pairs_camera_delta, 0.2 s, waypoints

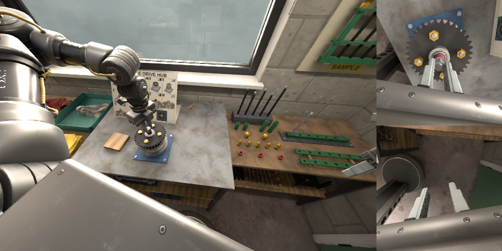R 478 130 356, 0 66 75, 98 -14 12, 39. L -185 11 576, 0 66 75, 54 -63 56, 18. Base. Head 22 49. Camera 604, 0 -66 -75

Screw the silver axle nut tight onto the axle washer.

R: position x=+0 y=+0 z=+0 | L: position x=+0 y=+0 z=+0 grip=+15 | base forward=+0 left=+0 turn_left=+0.0
